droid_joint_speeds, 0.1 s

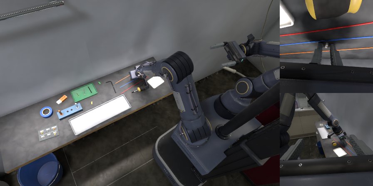R joints 22 -21 -4 142 67 81 51, 268 -109 281, 34 94 -7, 94 -34 4, 110. L joints -17 35 -22 108 11 10 151, 547 189 15, 48 -13 -86, 26 96 0, 18. Torso joints 421. Base. Camera 2 626 966, 38 -34 -86, -58 -81 7

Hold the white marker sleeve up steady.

[0.00, 0.00, 0.00, 0.00, 0.00, 0.00, 0.00, 0.00, -0.01, -0.01, -0.01, 0.00, 0.00, 0.01, 0.00, 0.94, 0.000, 0.000, 0.000, 0.00]
